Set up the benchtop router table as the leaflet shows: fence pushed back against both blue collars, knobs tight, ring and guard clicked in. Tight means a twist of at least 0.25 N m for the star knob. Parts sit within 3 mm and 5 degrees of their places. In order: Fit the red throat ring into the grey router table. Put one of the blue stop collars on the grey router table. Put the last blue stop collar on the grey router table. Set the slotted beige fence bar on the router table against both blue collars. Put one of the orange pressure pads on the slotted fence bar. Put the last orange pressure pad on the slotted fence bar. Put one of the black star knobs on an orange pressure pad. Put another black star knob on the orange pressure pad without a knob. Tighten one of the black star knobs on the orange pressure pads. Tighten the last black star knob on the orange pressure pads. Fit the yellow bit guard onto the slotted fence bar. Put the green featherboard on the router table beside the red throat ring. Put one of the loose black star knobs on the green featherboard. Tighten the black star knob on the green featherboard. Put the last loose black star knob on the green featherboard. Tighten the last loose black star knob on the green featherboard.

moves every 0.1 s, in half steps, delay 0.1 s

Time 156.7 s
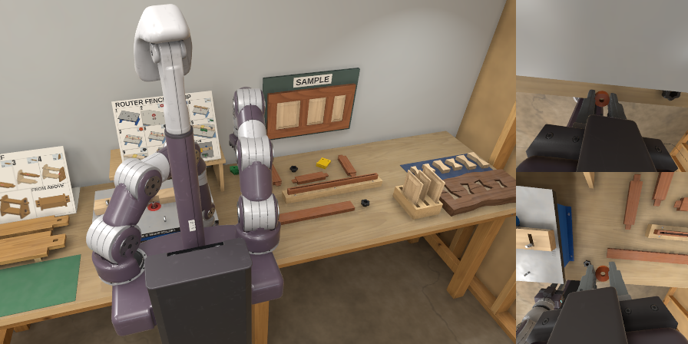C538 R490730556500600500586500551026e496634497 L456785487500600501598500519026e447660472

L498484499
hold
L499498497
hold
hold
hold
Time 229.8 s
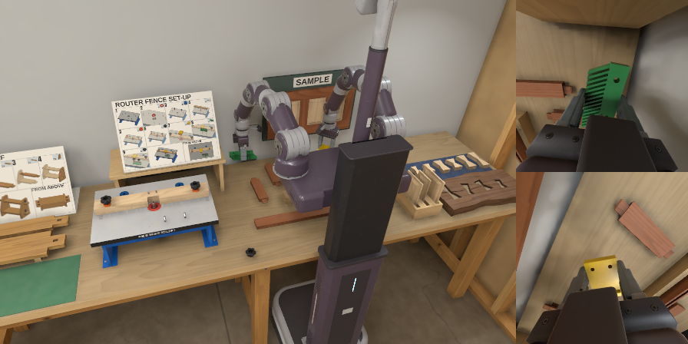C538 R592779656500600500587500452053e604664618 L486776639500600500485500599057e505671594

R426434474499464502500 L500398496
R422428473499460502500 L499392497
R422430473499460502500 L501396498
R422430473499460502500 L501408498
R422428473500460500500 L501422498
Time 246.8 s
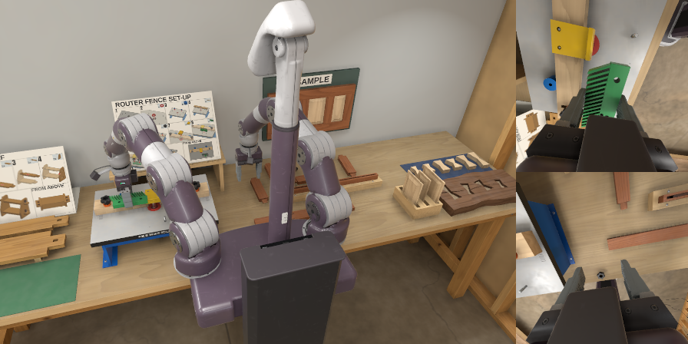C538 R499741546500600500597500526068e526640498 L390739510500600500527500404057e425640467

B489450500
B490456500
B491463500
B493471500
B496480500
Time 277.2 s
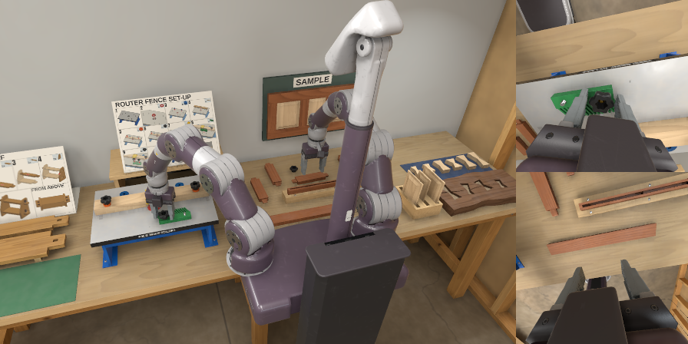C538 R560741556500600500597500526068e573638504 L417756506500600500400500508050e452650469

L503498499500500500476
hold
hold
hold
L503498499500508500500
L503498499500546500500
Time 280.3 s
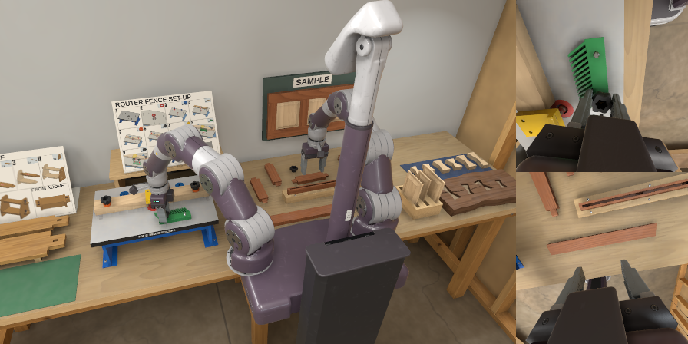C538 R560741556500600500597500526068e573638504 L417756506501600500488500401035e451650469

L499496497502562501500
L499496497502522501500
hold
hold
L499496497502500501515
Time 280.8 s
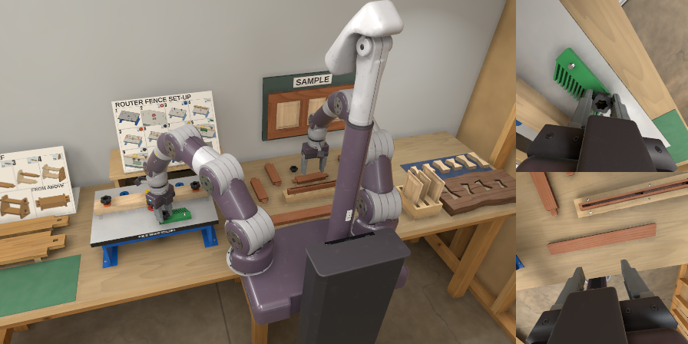C538 R560741556500600500597500526068e573638504 L417756506501600499444500417035e451650469

hold
L501496498
hold
L503498499500492500500
L503498499500454500500
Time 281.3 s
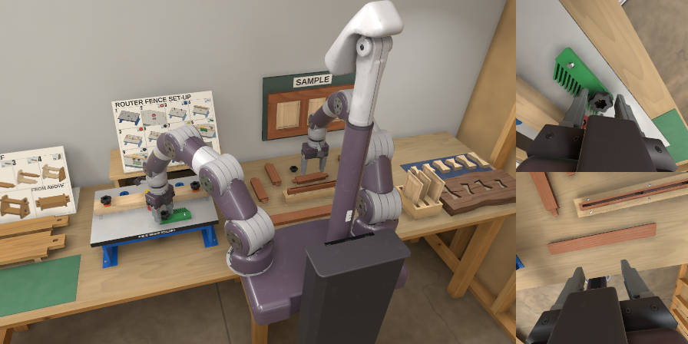C538 R560741556500600500597500526068e573638504 L417756505501600500444500417050e451650469

L501498498500414500500
L501498498500396500500
L501498498500394500500
L501496498500394500500
L503496499500394500500
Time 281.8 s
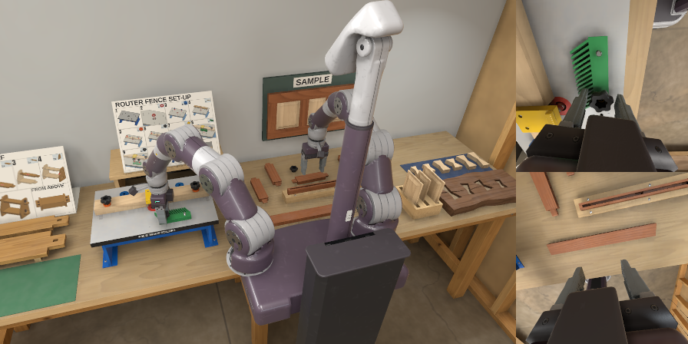C538 R560741556500600500597500526068e573638504 L417756506501600500514500401050e451650469

L503498499500394500500
L502498497500394500500
L502498497500394500500
L501498498500394500500
L503498499500394500500
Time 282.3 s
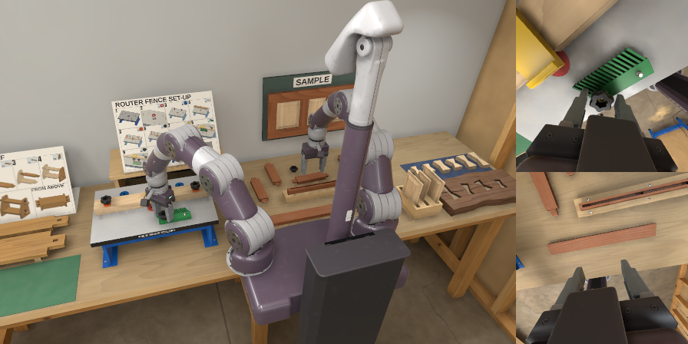C538 R560741556500600500597500526068e573638504 L417756506501600500591499458050e451650469

L503498499500394500500
L501498498502394501500
L501498498502394501500
L502496497500394500500
L504496498500394500500
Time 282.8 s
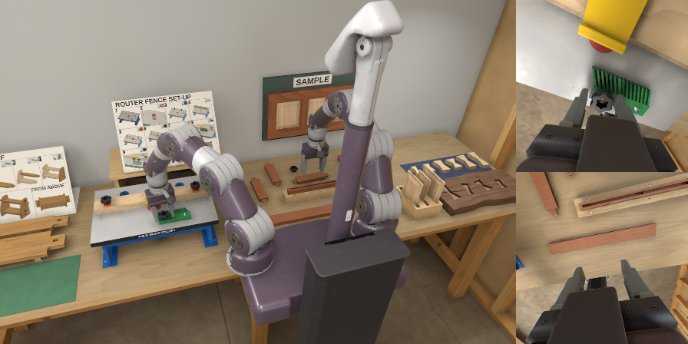C538 R560741556500600500597500526068e573638504 L417756506500600500584500555050e451650469

L503498499500392500500
L501498498500392500500
L501498498502394501500
L501498498502394501500
L504498498503394499500
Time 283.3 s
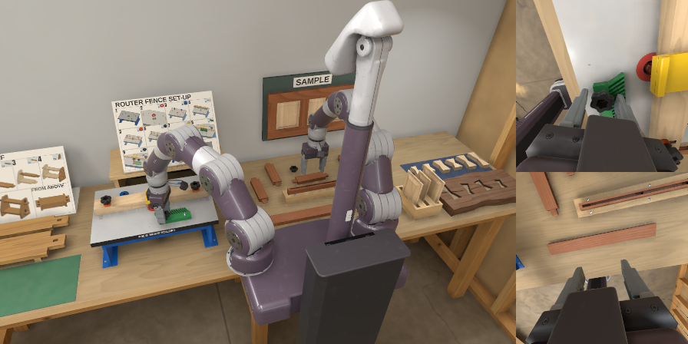C538 R560741556500600500597500526068e573638504 L417756506500600499498501600050e452650469

L504498498503394499500
L501498498500394500500
L501498498500394500500
L501498498500394500500
L501498498500402500500
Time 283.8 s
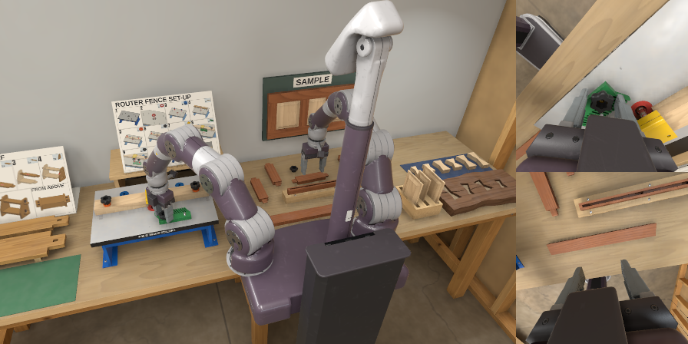C538 R560741556500600500597500526068e573638504 L417756506501600500415501552050e451650469

L503498499502438501500
L503496499502478501500
hold
L501498498500500500476
hold
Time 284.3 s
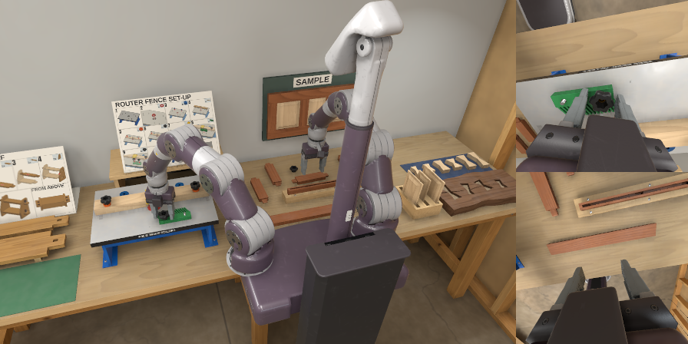C538 R560741556500600500597500526068e573638504 L417756506501600500400501507050e451650469

hold
hold
L502498497500508500500
L502498497500546500500
L502498497500586500500
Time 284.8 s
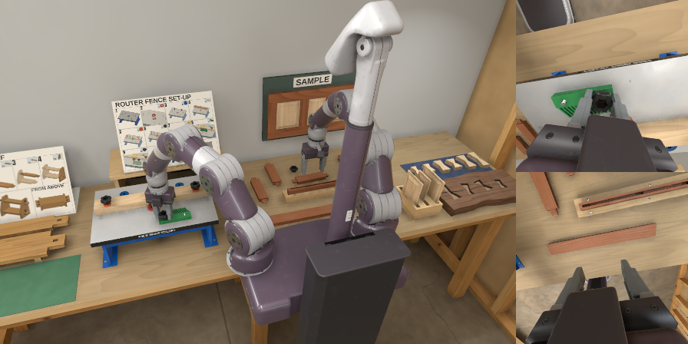C538 R560741556500600500597500526068e573638504 L417756506501600500401501514035e451650469

L502498497499602502500
L502498497499606502500
L502498497499606502500
L502498497499606502500
L502498497499606502500
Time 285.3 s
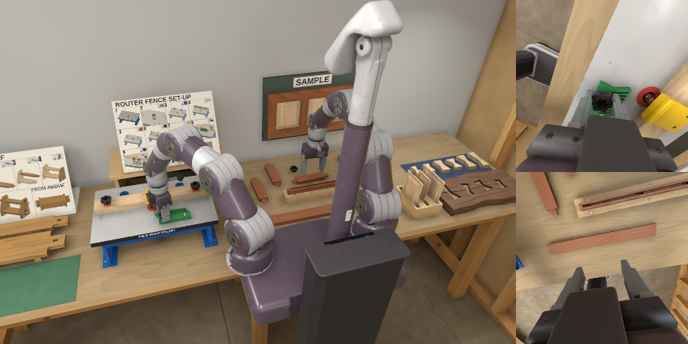C538 R560741556500600500597500526068e573638504 L417756506501600500455500589035e451650469

L502498497499608502500
L502498497499608502500
L502498497499606502500
L502498497499606502500
L502498497499606502500
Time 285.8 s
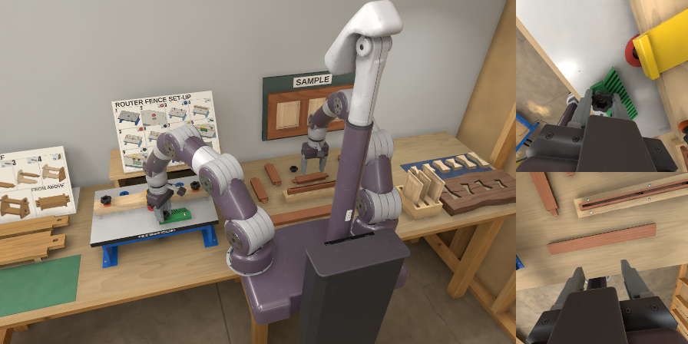C538 R560741556500600500597500526068e573638504 L417756506501600500551499586035e451650469

L502498497499606502500
Re499500502 L502498497499606502500e504508498
L502498497499606502500
L502498497499608502500
L502498497499608502500
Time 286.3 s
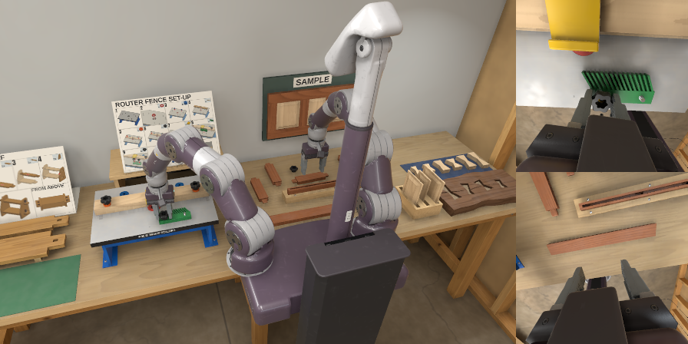C538 R560741556500600500597500526068e573637504 L417756506501600500600499503035e452651469

L502496497499606502500
L502496497499606502500
L502496497499606502500
L500496496499608502500
L500496496499608502500
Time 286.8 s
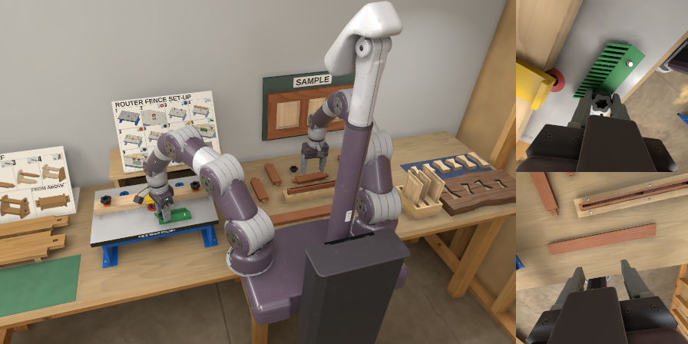C538 R560741556500600500597500526068e573637504 L417756506501600500556499417035e452651469

L502496497501606503500
L502496497502606501500
L502496497500606500500
L502496497500600500500
L501496498500562500500
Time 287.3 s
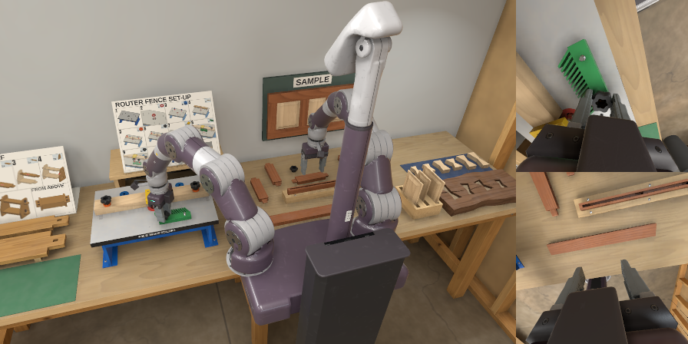C538 R560741556500600500597500526068e573637504 L417756506501600500460500408035e452651469

L501496498502522501500
hold
hold
L501496498500500500514
hold
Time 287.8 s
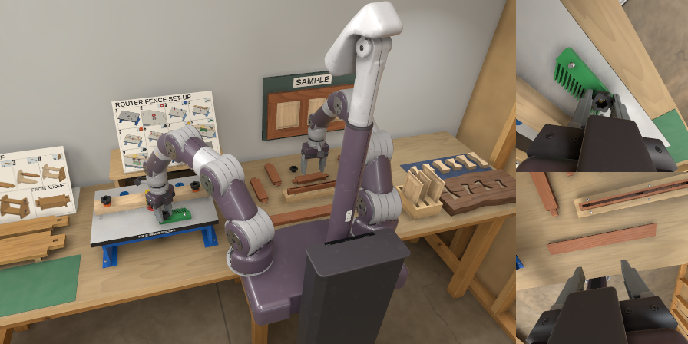C538 R560741556500600500597500526068e573637504 L417756506501600499444500417038e452651469

hold
hold
L502498497502492501500
L502498497502454501500
L501498498500414500500
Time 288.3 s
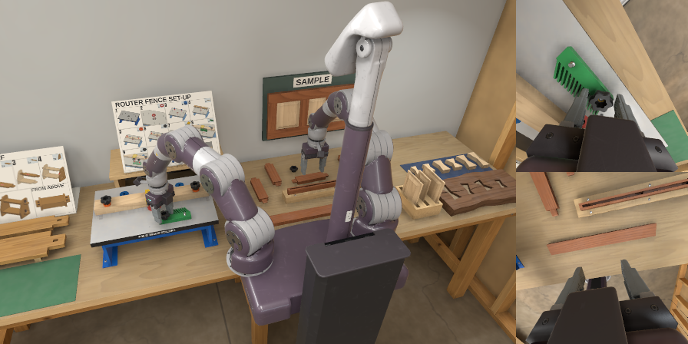C538 R560741556500600500597500526068e573638504 L417756505501600500449500414049e452651469

L503498499500398500500
L503498499500394500500
L501498498500394500500
L501496498500394500500
L501498498500394500500
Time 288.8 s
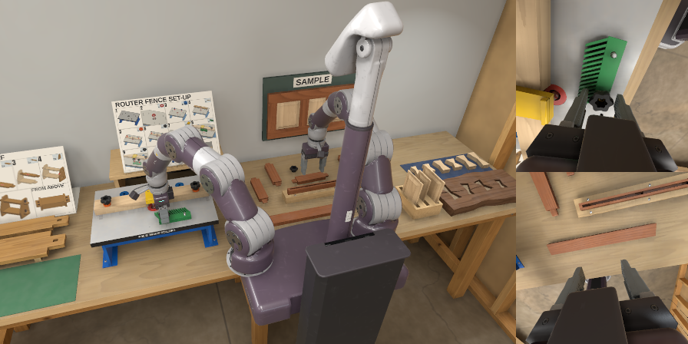C538 R560741556500600500597500526068e573638504 L417756506501600500542499409049e452651469

L503498499500394500500
L503498499500394500500
L502498497500394500500
L502498497500394500500
L501498498500392500500
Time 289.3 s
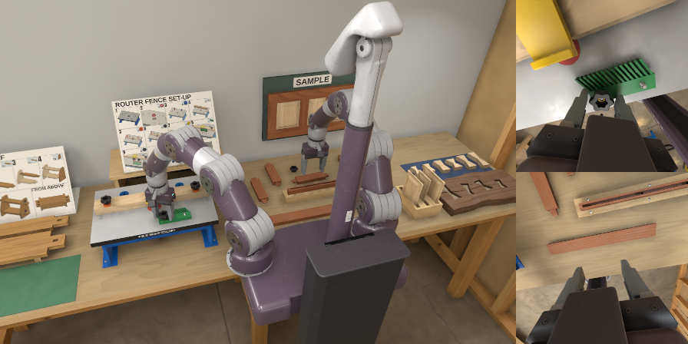C538 R560741556500600500597500526068e573638504 L417756506501600500599499487049e452651469

L503498499502392501500
L503498499502394501500
L501496498500394500500
L501496498500394500500
L501498498500394500500
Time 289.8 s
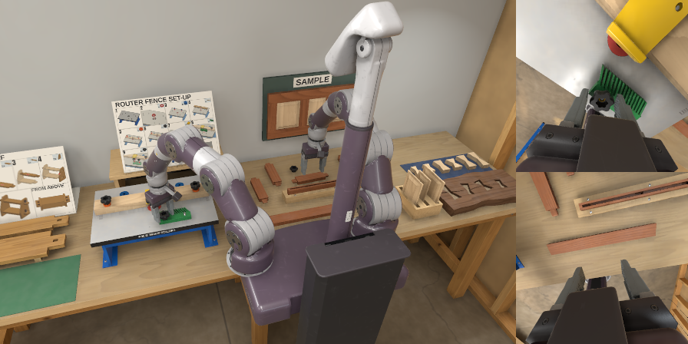C538 R560741556500600500597500526068e573638504 L417756506500600500563500577049e452651469

L503498499500394500500
L501498498502394501500
L502498497502394501500
L502498497502394501500
L503498499502394501500
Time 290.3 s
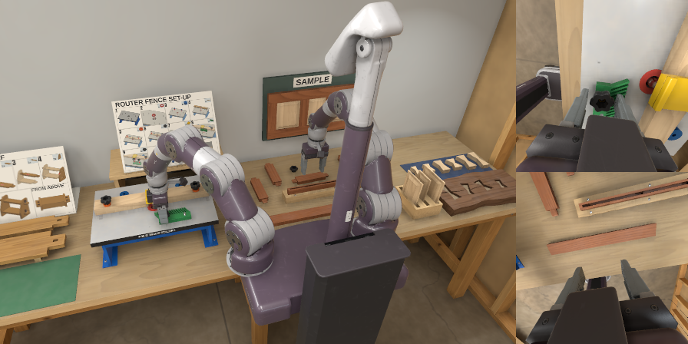C538 R560741556500600500597500526068e573638504 L417756506500600499469501595049e452651469

L503498499501394498500
L501498498501394498500
L501498498502394501500
L502498497502400501500
L504496498500438500500
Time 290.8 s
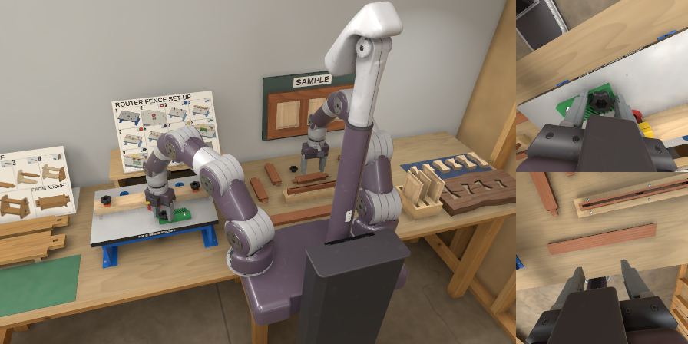C538 R560741556500600500597500526068e573638504 L417756506501600500403501525049e452651469

L503496499
L500498500500498500500
L501498498500500500477
hold
hold
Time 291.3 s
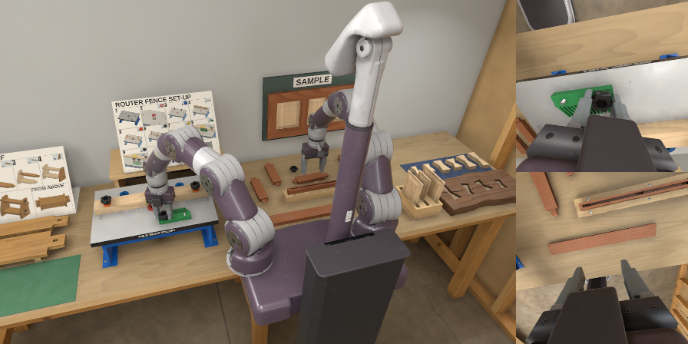C538 R560741556500600500597500526068e573638504 L417756506501600500400501507036e452651469

hold
L501498498502508501500
L501498498500546500500
L501498498500586500500
L501498498500604500500
L502498497500608500500
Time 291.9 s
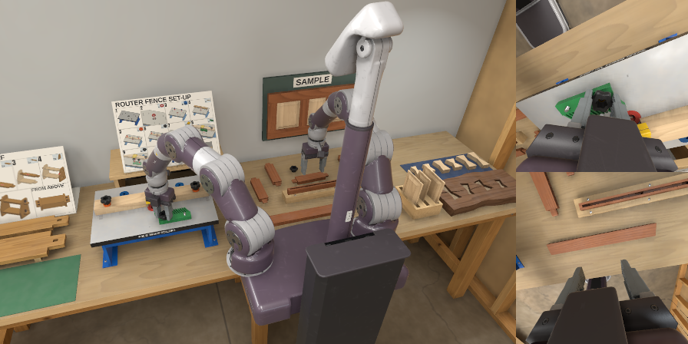C538 R560741556500600500597500526068e573637504 L417756506501600500408501539035e452651469

L502498497500608500500
L502498497500608500500
L502498497500608500500
L502498497500608500500
L502498497500608500500
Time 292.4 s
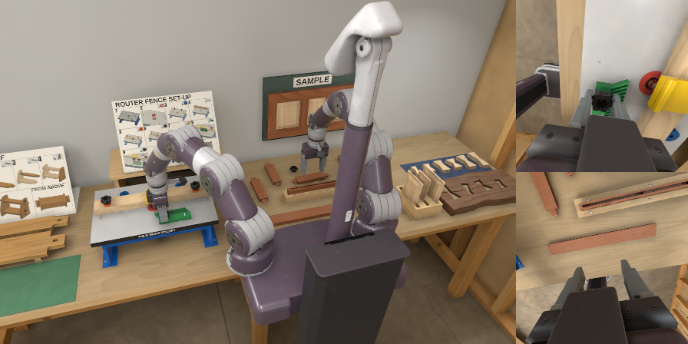C538 R560741556500600500597500526068e573637504 L417756506501600500485500599035e452651469

L502498497499610502500
L502498497499610502500
L502496497500608500500
L502496497500608500500
L502496497499608502500
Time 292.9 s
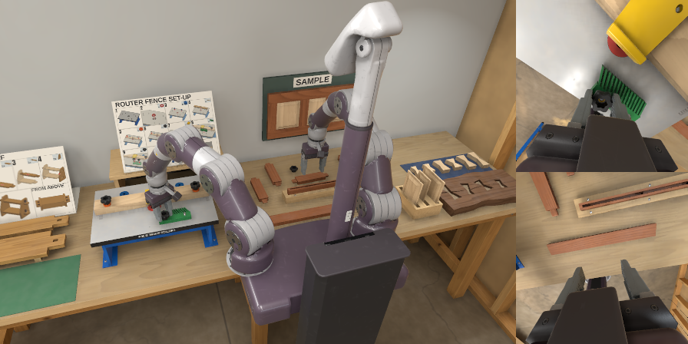C538 R560741556500600500597500526068e573637504 L417756506501600500577499564035e452651469

L502496497499608502500
L502496497499608502500
L502496497499608502500
L502496497499606502500
L500496496499596502500
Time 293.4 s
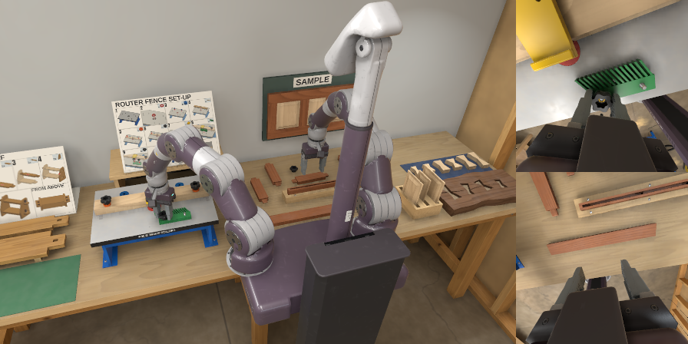C538 R560741556500600500597500526068e573637504 L417756506501600500595499467035e452651469

L500496496499586502500
L500496496499580502500
L500496496499574502500
L500496496499548502500
hold
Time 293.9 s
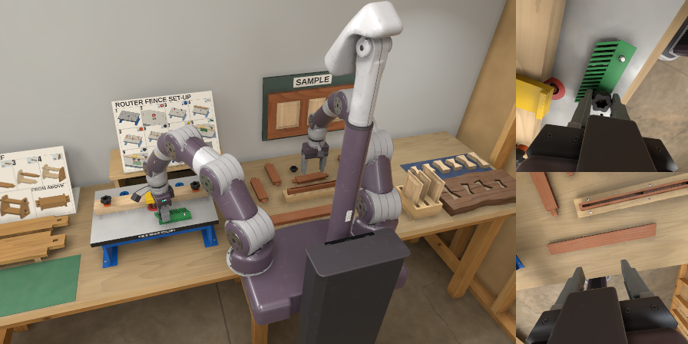C538 R560741556500600500597500526068e573637504 L417756506501600500543499410035e452651469

hold
hold
L500496496500504500521
hold
hold
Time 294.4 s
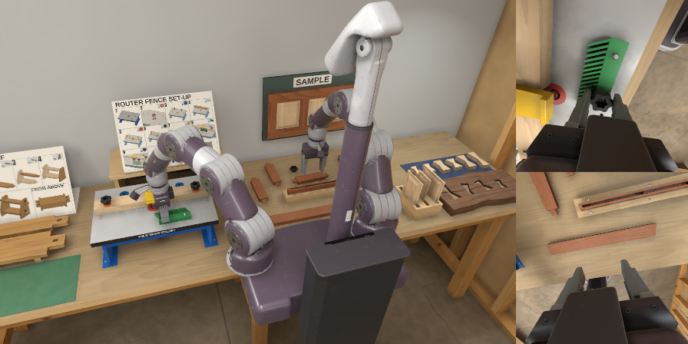C538 R560741556500600500597500526068e573637504 L417756506501600500535499407055e452651469

hold
L504486500499498502500
L509464501
L530450498500488500500
L564454496500470500500
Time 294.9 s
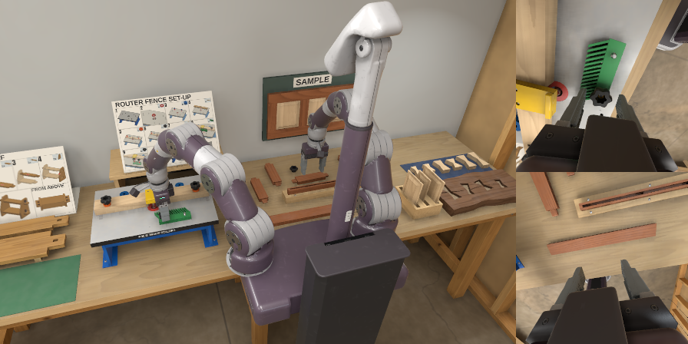C538 R560741556500600500597500526068e573638504 L418751506500600499537499407056e453648468

L589468495500456500500
L602484497501452498500
L607496500501450498500
L608500503501448498500
L604500508501446498500
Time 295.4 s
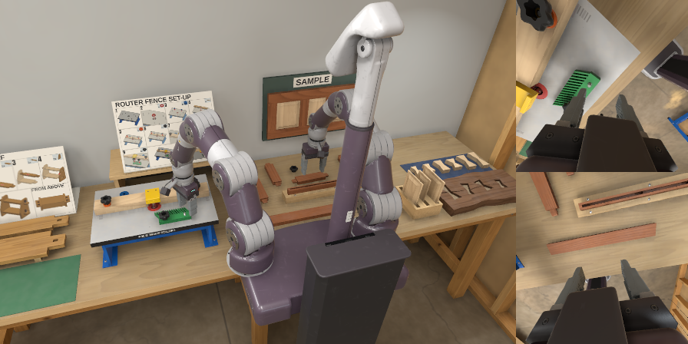C538 R560741556500600500597500526068e573638504 L443746505500600500571500430056e466637466

L605500515499444497500
L601498527499444497500
L598498540501444498500
L594500549501444498500
L589500558502444497500
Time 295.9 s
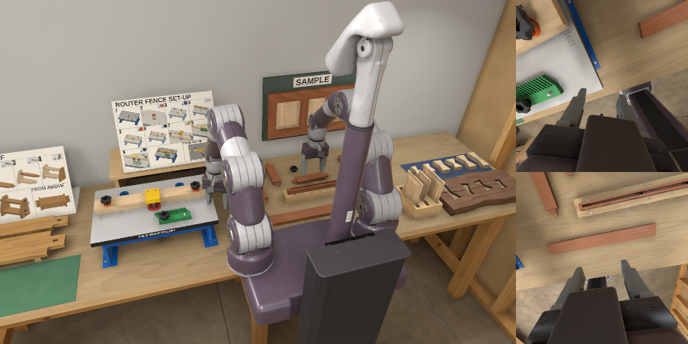C538 R560741556500600500597500526068e573638504 L469746512499600500597501475056e481634470

L581502567502444497500
L576504571502446497500
L570514572501444498500
L565528566501440498500
L554546556504438498500
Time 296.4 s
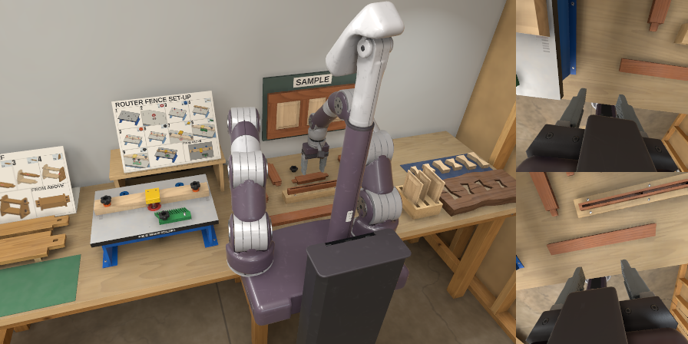C538 R560741556500600500597500526068e573638504 L490748531499600499596501527056e493641480

L544560545504438498500
L532574532504440498500
L520586520503444499500
L511584509503450499500
L503574502503460499500
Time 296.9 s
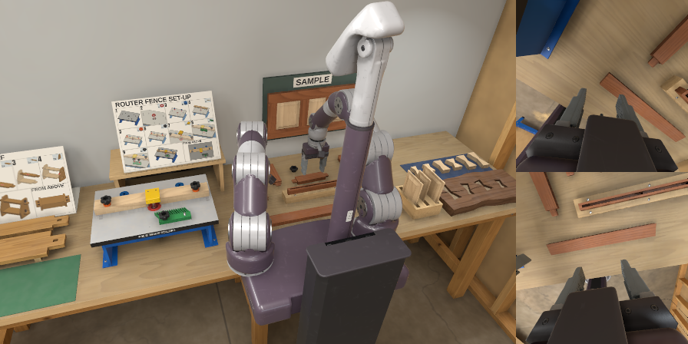C538 R560741556500600500597500526068e573637504 L499767540499600499568501573056e498658491

L500558500503470499500
L498542499503478499500
L499524497503486499500
L499510497
hold
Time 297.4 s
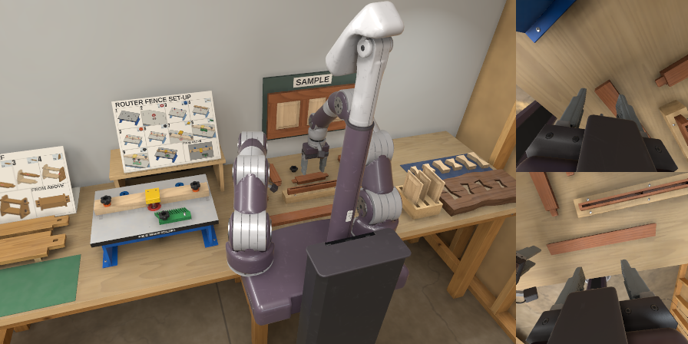C538 R560741556500600500597500526068e573637504 L499779540499600500550500586056e499669494

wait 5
L498498496
hold
hold
hold
B501497500
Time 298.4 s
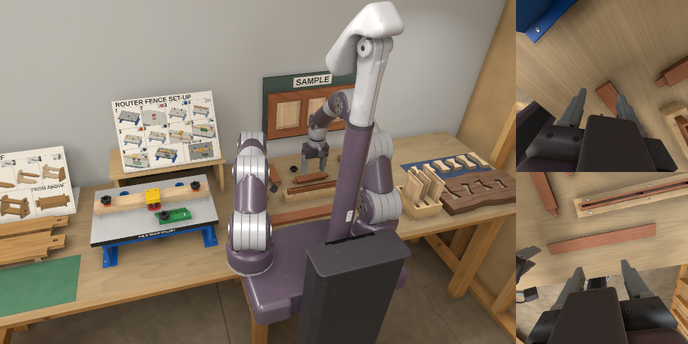C538 R560741556500600500597500526068e573637504 L499779540499600500551500586056e498669494

B504489500
B509478500
B514467499
L508500505 B518457499
B521449499
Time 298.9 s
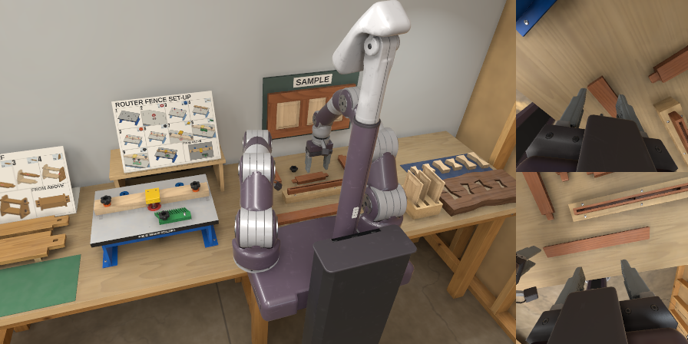C538 R567741561500600500597500526068e581638510 L505779545500600501551499586056e506669500

B523444499
B524442499
B524442499
B523444498
B521449498
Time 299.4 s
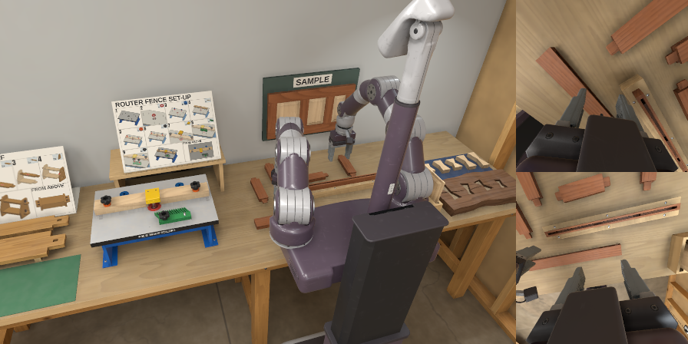C538 R594741582500600500597500526068e607637530 L532779566499600500551500586056e532669520

B518457499
B514466500
B510477500
B505489500
B505496500
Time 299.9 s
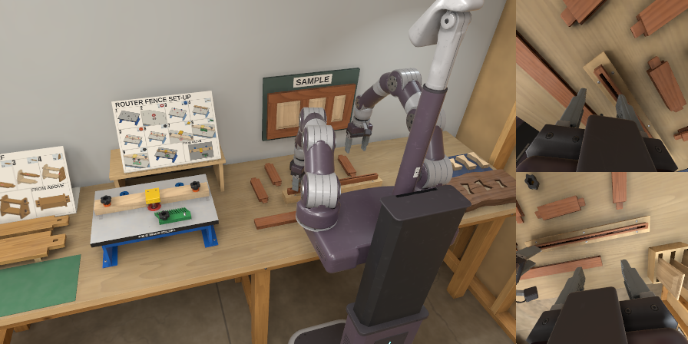C538 R613742596500600499597501525068e625637544 L551779581499600500551500586056e550669535

B512497500
B524494500
R503504509500500500500 B535491500
B543489500
B550487500
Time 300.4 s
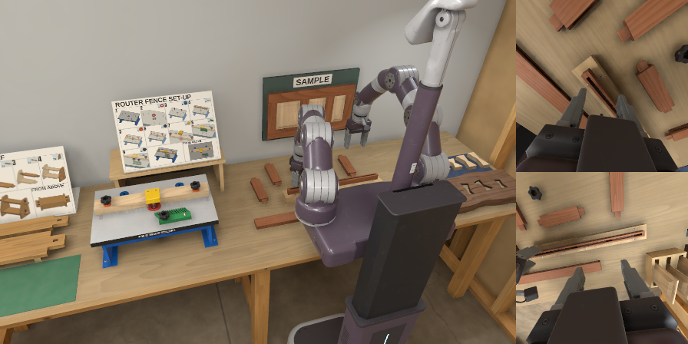C538 R613740605500600501597500525068e625638554 L551779590499600501551499586056e551670545

B554485500
B555485500
B554486500
B551486501
B545488501
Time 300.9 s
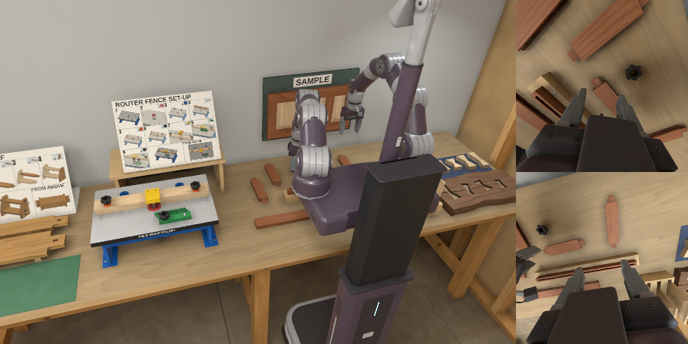C538 R613741636500600500597500525068e625637584 L551780621499600500551500586056e550669575

B537490500
B527493500
B515496500
hold
hold
